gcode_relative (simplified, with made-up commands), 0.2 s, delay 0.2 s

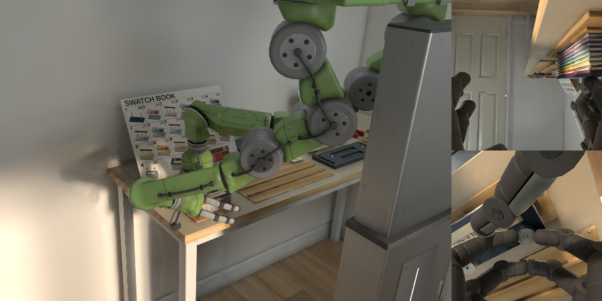R 448 205 51, 6 -3 -100, 44 90 0, 14, tips 19 -15 131, 18 15 131, -18 6 130, -18 -6 130. L 320 213 75, 6 -91 -41, 100 6 1, 126, tips 18 72 146, 18 -72 147, -18 -71 147, -18 71 147. Base. Camera -591 863 711, 74 -55 -39, -58 -82 4

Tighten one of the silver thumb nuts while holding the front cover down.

T1 G91 G1 X0.0 Y0.0 Z0.0 A0.0 B0.0 C0.0 S27.3
T1 M100 (thumb) 0.0 -5.7 0.0
T1 M100 (index) 0.0 5.7 0.4
T1 M100 (middle) 0.0 8.1 0.4
T1 M100 (ring) 0.0 -8.3 0.4
T2 M100 (thumb) 0.6 -0.7 0.9
